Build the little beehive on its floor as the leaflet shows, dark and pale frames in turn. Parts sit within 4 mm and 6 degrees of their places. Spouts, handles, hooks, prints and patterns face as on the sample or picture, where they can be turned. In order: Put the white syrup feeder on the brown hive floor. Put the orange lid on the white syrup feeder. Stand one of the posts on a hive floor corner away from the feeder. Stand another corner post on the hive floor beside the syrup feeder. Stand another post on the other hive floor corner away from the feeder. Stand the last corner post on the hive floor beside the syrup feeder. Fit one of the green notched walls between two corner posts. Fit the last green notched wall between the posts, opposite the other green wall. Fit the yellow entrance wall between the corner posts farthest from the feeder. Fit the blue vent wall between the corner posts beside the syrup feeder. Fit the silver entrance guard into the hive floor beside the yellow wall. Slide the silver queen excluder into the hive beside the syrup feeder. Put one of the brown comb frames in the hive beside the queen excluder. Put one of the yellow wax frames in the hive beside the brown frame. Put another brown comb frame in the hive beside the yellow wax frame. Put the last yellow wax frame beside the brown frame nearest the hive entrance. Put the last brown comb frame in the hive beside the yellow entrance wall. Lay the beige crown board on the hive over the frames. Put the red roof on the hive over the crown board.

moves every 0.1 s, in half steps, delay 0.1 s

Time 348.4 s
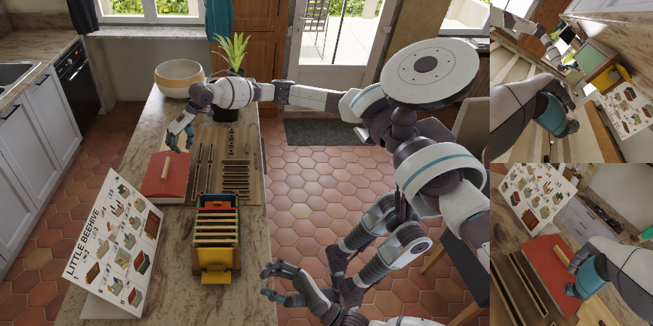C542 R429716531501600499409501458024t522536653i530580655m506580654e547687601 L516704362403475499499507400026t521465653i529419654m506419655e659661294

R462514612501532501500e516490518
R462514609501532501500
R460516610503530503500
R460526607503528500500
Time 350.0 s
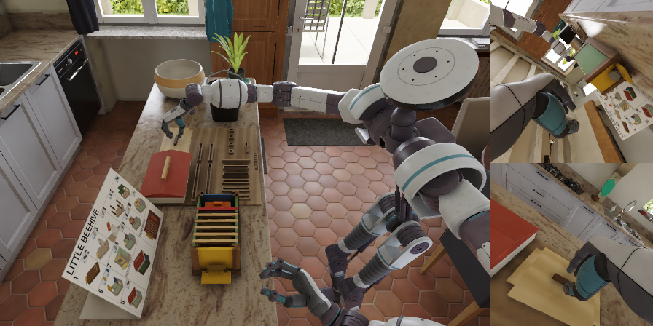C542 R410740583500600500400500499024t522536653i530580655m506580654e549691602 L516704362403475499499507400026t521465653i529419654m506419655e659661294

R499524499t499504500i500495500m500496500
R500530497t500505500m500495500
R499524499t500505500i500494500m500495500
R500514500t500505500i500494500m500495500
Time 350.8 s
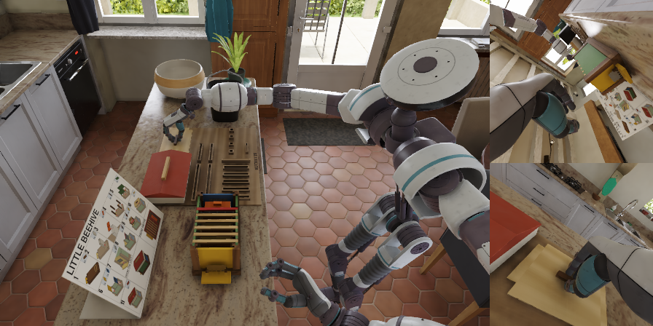C542 R410746582500600500400500499011t521540654i530572655m506572655e549693601 L516704362403475499499507400026t521465653i529419654m506419655e659661294

Rt502517495i500491497m500498498
R500500500
R500490500i499490496m500496498
R500476500
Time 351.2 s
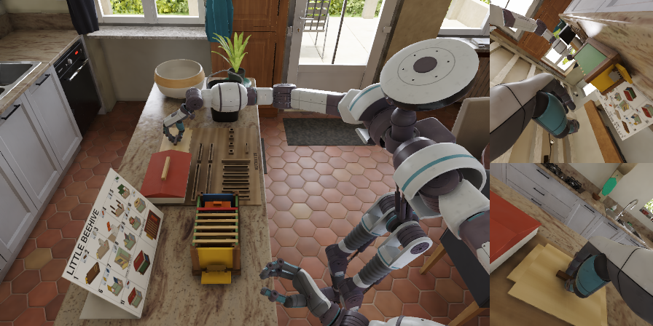C542 R410746582500600500400500499009t522542653i530571655m506573654e549693601 L516704362403475499499507400026t521465653i529419654m506419655e659661294

R501452499
R503432494
R505410485e498464510
R508400476
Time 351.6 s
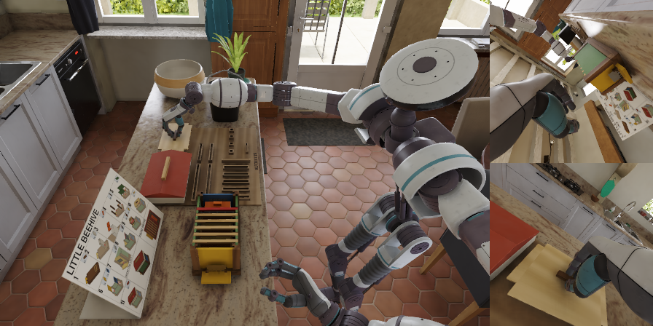C542 R410736582500600500400500499009t521542653i530571655m506573654e549690602 L516704362403475499499507400026t521465653i529419654m506419655e659661294

R514404465
R519416455
R525430442
R528436430
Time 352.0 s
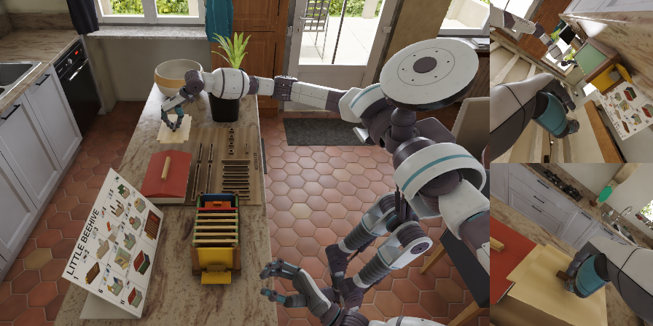C542 R414718574500600500400500499009t521542653i530571655m506573654e549684604 L516704362403475499499507400026t521465653i529419654m506419655e659661294

R532450419
R535464411e496490498
R539478404e496494496
R541484400e493498493
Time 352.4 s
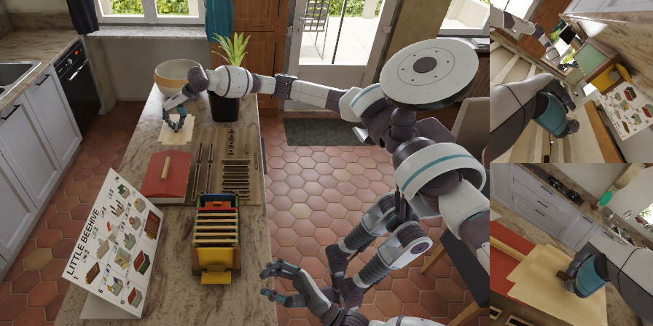C542 R421708557500600500400500499009t521542653i530571655m506573654e548682604 L516704362403475499499507400026t521465653i529419654m506419655e659661294

R544490394e489504488
R544496391e482508484
R544494391e481508479
R544492391e477508475
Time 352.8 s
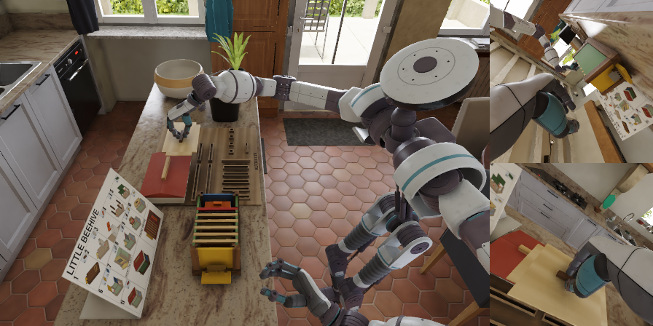C542 R430707536499600500400500499009t521542653i530571655m506573654e547682602 L516704362403475499499507400026t521465653i529419654m506419655e659661294

R544492391e473506471
R544496391e469508466
R544494391e466508460
R544494391e465508456
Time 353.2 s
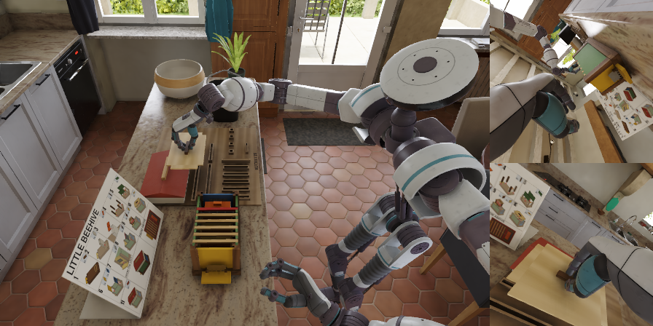C542 R440705511499600500400499499009t521542653i530571655m506573654e540684595 L516704362403475499499507400026t521465653i529419654m506419655e659661294

R545496390e462508450
R544496391e460508447
R544494391e458506443
R544494391e459506437
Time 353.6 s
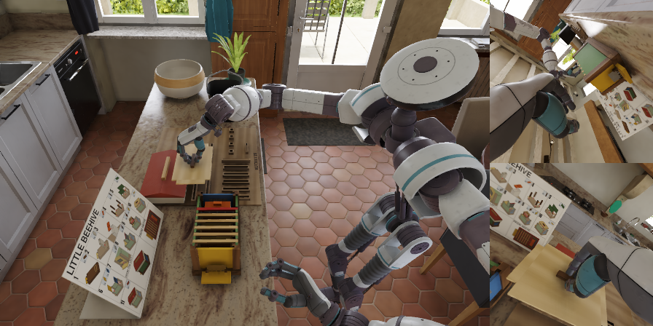C542 R448705492500600500400500499009t521542653i530571655m506573654e534686587 L516704362403475499499507400026t521465653i529419654m506419655e659661294

R544490391500498500500e459504432
R544494391e458504428
R545496390e459504423
R545494390e459502418
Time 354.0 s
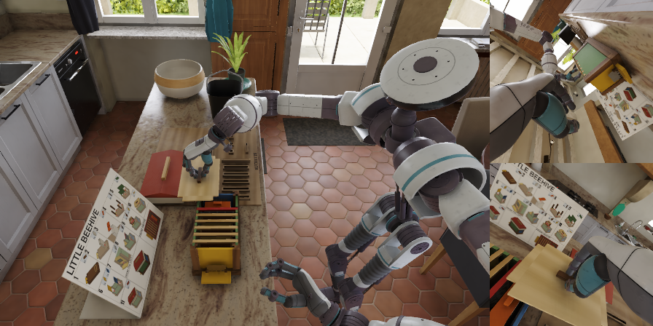C542 R457704470500600500400500498009t521542653i530571655m506573654e526687574 L516704362403475499499507400026t521465653i529419654m506419655e659661294

R544492391e462500415
R544500391e465502412
R544498391e470502408
R544500394e473502408
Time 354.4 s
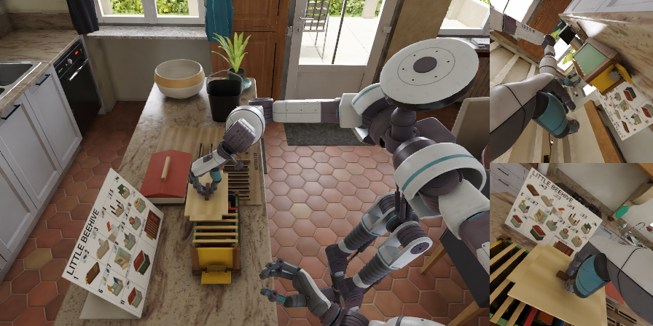C542 R467703447500600500400500498009t521542653i530571655m506573654e518688556 L516704362403475499499507400026t521465653i529419654m506419655e659661294

R539510404e479506416
R533516421e484508430
R520516448e493508457
R511518476
